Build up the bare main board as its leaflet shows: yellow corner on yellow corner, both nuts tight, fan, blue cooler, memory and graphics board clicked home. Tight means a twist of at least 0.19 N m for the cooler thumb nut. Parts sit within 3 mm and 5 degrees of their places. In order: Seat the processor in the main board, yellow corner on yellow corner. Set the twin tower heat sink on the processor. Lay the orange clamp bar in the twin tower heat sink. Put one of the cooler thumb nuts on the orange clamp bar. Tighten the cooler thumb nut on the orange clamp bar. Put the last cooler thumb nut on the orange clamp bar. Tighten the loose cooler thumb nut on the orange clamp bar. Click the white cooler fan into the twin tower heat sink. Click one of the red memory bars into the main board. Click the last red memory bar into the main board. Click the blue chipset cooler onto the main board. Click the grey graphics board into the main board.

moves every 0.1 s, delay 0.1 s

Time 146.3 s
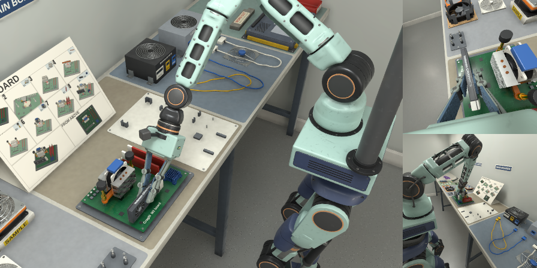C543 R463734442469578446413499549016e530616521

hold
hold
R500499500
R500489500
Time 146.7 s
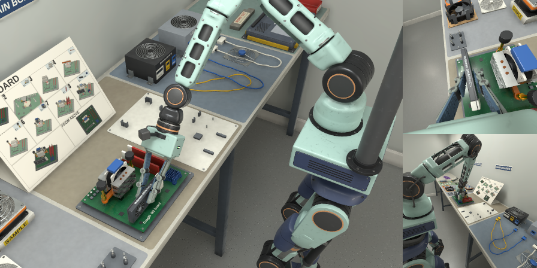C543 R463734442469579447413499549023e530615520

R500477500
R499465500
R498458500
R497455499
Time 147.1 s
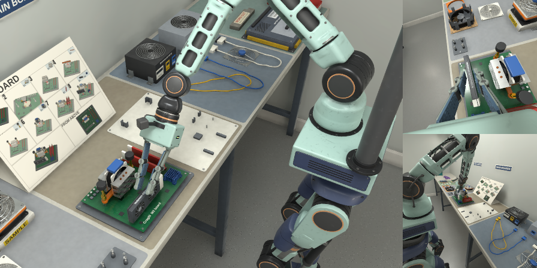C543 R463722442469579447413499550023e534608518

R496458498e520478491
R495466498e515485494
R496478499
R498489499
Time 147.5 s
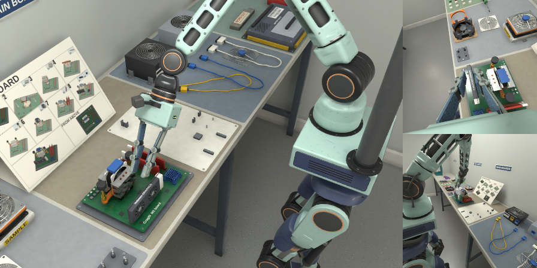C543 R461706441469579447413499550023e543598513

hold
hold
hold
R500500500
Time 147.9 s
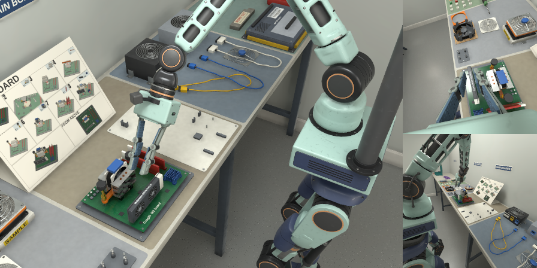C543 R461704441469579447413499549023e544596513

hold
hold
hold
hold
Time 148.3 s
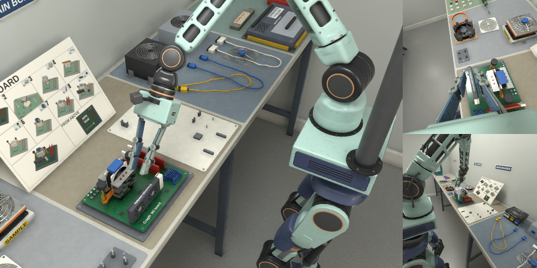C543 R461704441469579447413499549023e544597513

hold
hold
hold
hold
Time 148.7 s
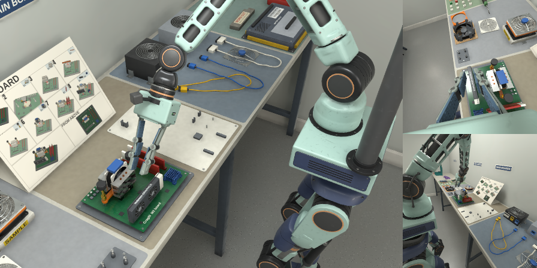C543 R461704441469579447413499549023e544597513

done
